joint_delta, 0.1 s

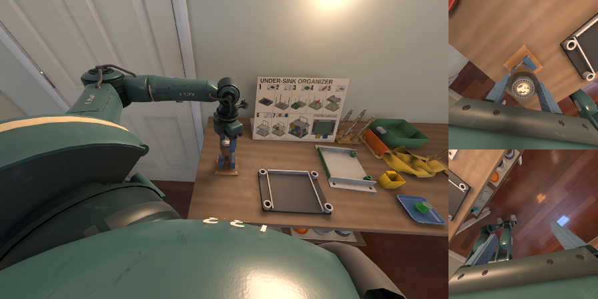R joints 1 108 13 124 113 -91 37, 320 -359 297, 0 0 -100, 0 -100 0, 110. L joints 84 64 -90 112 -95 85 28, 419 289 141, 0 -1 -100, -34 -94 0, 58. Torso joints 467. Base. Head 38 47. Camera 92 49 544, 54 42 -73, 62 -79 0

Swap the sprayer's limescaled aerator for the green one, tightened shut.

R500497498502497501501500 L499500498499502497780490 T502 B500500500
